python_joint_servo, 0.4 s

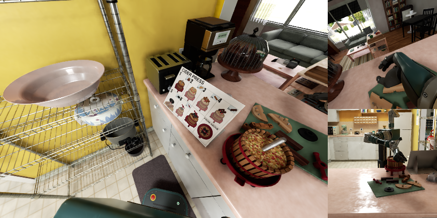R joints 116 83 -126 87 33 -41 139, 606 -588 236, 82 7 -57, 11 -99 4, 22, tips 15 28 124, 24 65 125, 6 65 125, -10 40 66, -21 39 60. Torso joints 769. Base. Head 11 50. Camera 117 18 579, 63 11 -76, 18 -98 0
arm.servo_j([2.032, 1.450, -2.191, 1.527, 0.574, -0.724, 2.420])
arm.gripper.move(0.022)
arm.move_thumb(0.015, 0.028, 0.124)
arm.move_index(0.024, 0.065, 0.125)
arm.move_middle(0.006, 0.065, 0.125)
arm.move_ring(-0.010, 0.040, 0.066)
arm.move_little(-0.021, 0.039, 0.060)
torso.move(0.769)
base.move(0.000, 0.000, 0.000)
head.move(0.183, 0.876)

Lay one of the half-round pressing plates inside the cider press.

arm.servo_j([2.057, 1.497, -2.174, 1.594, 0.554, -0.766, 2.406])
arm.move_thumb(0.015, 0.029, 0.124)
arm.move_ring(-0.010, 0.040, 0.067)
arm.move_little(-0.021, 0.039, 0.059)
base.move(0.047, 0.013, 0.184)
